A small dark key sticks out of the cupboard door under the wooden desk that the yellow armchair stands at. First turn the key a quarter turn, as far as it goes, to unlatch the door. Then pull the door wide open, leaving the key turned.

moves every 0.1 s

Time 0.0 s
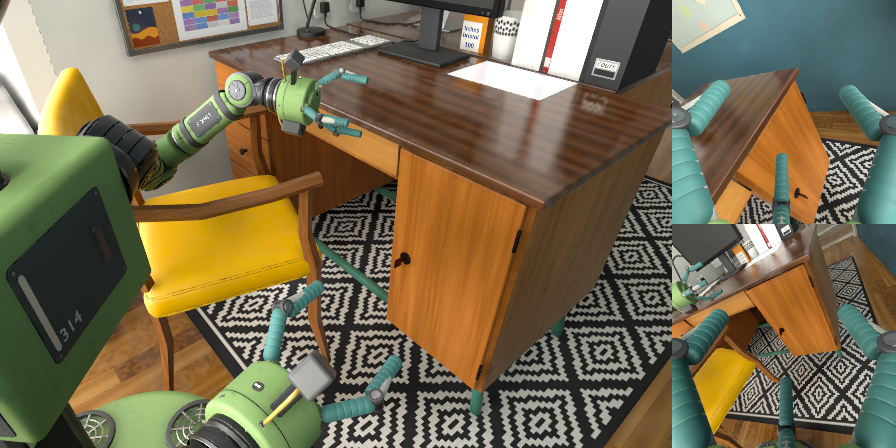C535 R499589324558507581582492443102e428641259 L506577439593507464464494407102e397614460

L500500500500500500496
L505498498499502499500
L513495496496504498489
L526491491493507497500
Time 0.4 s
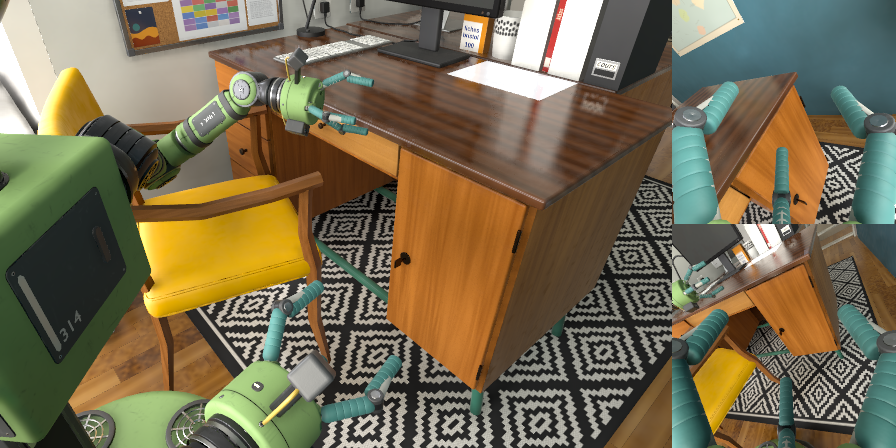C535 R498589324558507581582492443102e428641259 L509576438592505461461492408091e399614461

L538487487490509497492
L549484484489510497500
L555483483489509498492
L555484483490507498500
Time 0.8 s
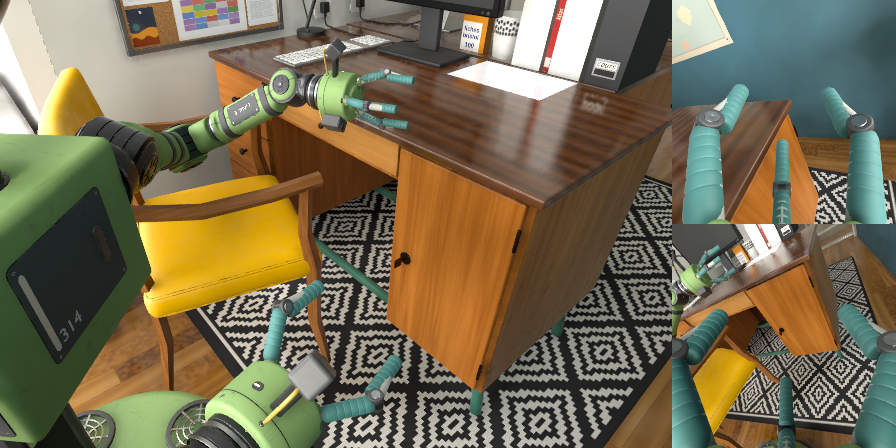C535 R499589324558507581582492443102e428641259 L527570432587496450450481415074e413607466

L550487485491505499492
L542489488493502499500
L536491491494501500492
L530493493496500500500
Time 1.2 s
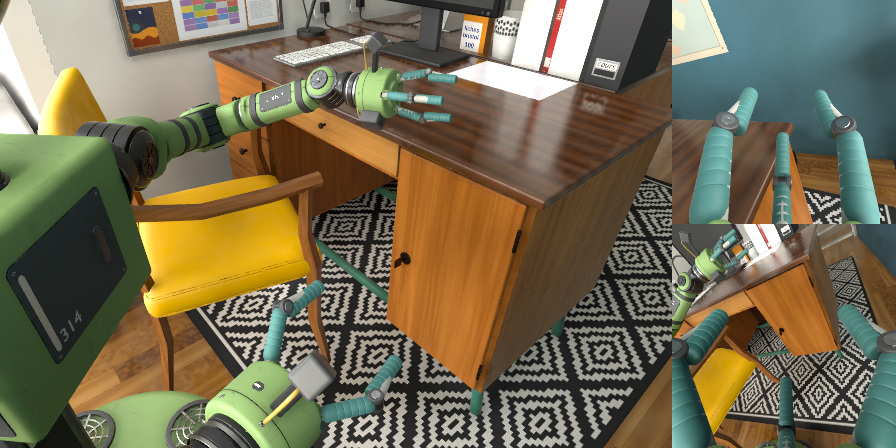C535 R499589324558507581582492443102e428641259 L542567427585491447447474419058e427596469

L527494494496500500491
L526495494496499500500
L528494493496499500492
L534493491495499500500
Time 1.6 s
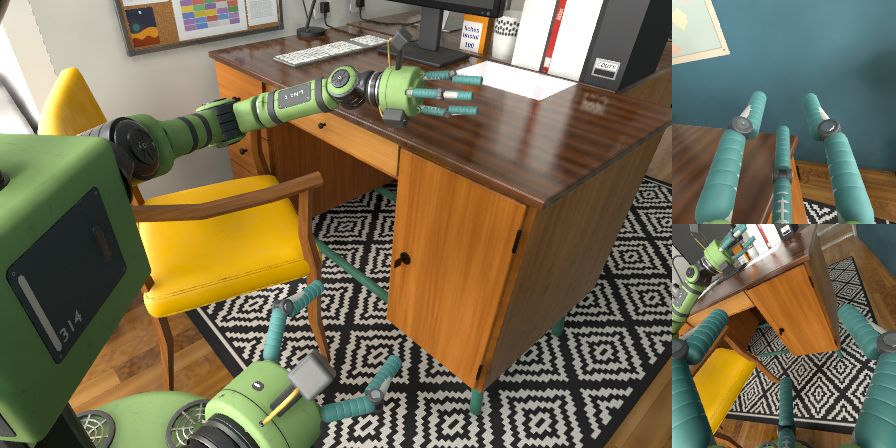C535 R498589324558507581582492443102e428641259 L552564426585488449448471420041e436593468

L541492488494499499500
L550491484493497498500
L557489480491495496500
L558488477489493494500
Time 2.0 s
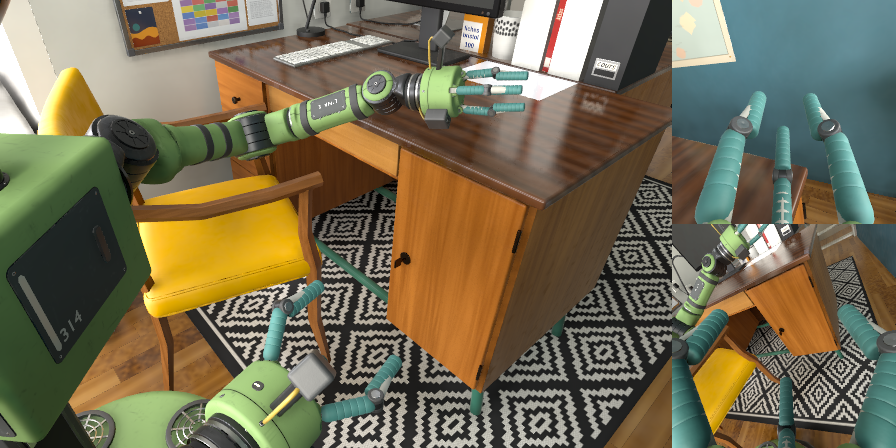C535 R498589324558507581582492443102e428641259 L570561421587481454450465421041e453597459

L555489476487492491500
L542493477486491488500
L526499481486491486500
L505509486485491486500
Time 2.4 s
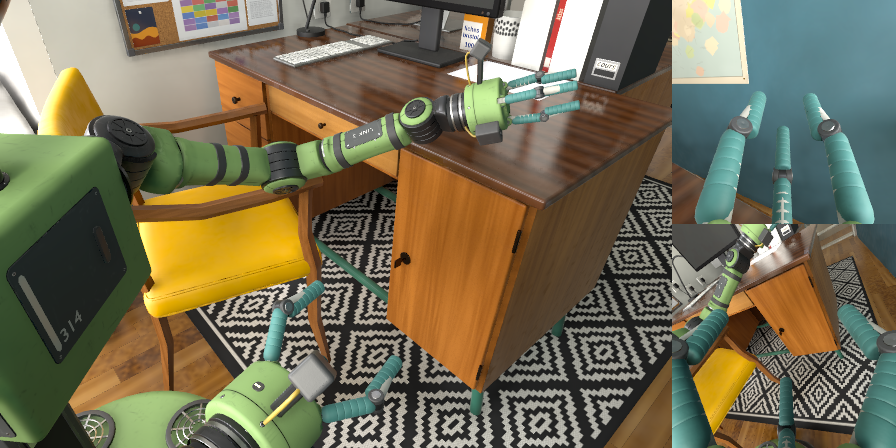C535 R499589323558507581582492443102e428641259 L583559413586462467452459422041e469605441

L486518492485491486500
L470528499485491489500
L459536505487490492500
L454543511488490496500
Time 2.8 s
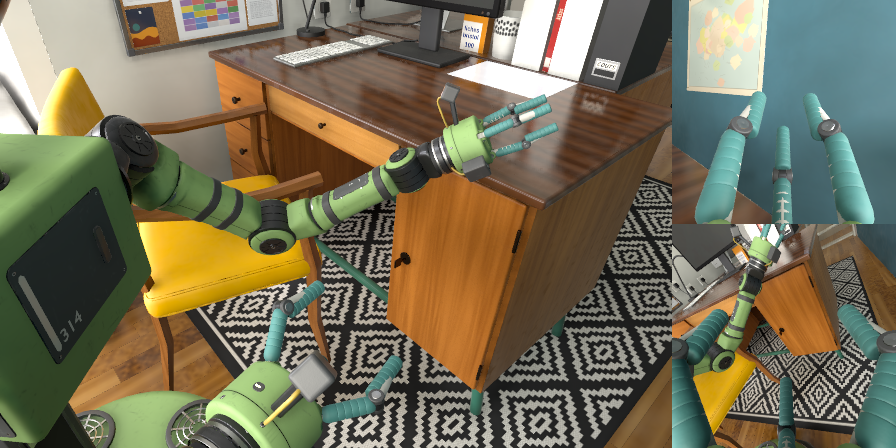C535 R499589324557507582582492443102e428641259 L573569412583447484455452425041e464628423

L454546513489490500500
L457548515490490504500
L459550516491490506500
L462552518491490508500
